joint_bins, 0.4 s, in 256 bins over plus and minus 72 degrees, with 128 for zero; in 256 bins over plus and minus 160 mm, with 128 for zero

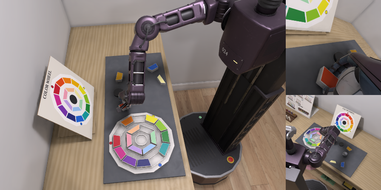R joints 88 12 -137 76 81 -76 155, 514 -156 26, -1 0 -100, 10 -100 0, 27, tips 13 19 104, 20 58 106, 5 59 105, -8 34 53, -18 33 48. Torso joints 733. Base. Camera 661 407 893, -23 -54 -81, -91 41 -2

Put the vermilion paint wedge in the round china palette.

134 130 130 134 129 125 128 39 128 128 128 128 126 128 128 126 128 128 128 127 128 128 126 128 128 128 128
